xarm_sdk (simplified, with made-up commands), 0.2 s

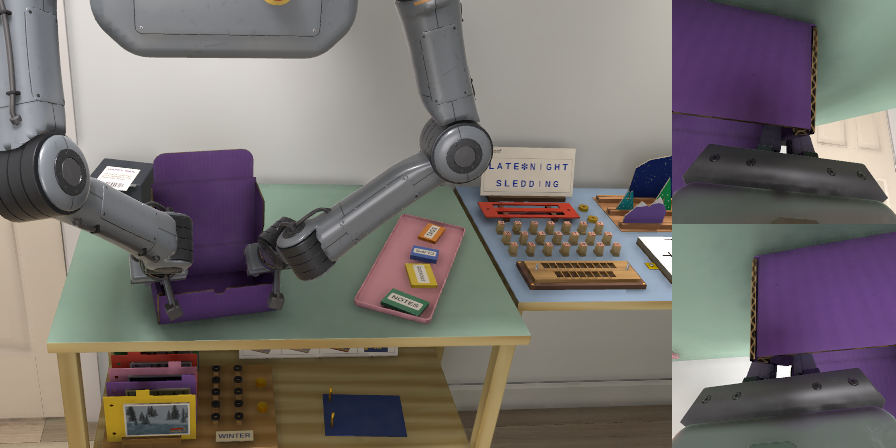R 207 -104 42, 71 3 -70, -10 99 -6, 24. L 194 103 43, 70 8 -71, -8 100 3, 13. Base. Camera -1019 105 870, 83 -23 -50, -22 -97 8
right.set_servo_cartesian([207.0, -103.8, 42.1, -175.5, 45.1, -171.0])
right.set_gripper_position(219)
left.set_servo_cartesian([194.0, 103.2, 42.7, 177.7, 44.9, -176.7])
left.set_gripper_position(122)
base.move(0.0, 0.0, 0.0)

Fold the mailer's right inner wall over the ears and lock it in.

right.set_servo_cartesian([209.2, -109.8, 35.2, -173.2, 44.5, -169.9])
right.set_gripper_position(129)
left.set_servo_cartesian([194.2, 103.5, 42.6, 177.3, 44.9, -176.9])
left.set_gripper_position(96)
base.move(-0.1, 0.1, 0.0)
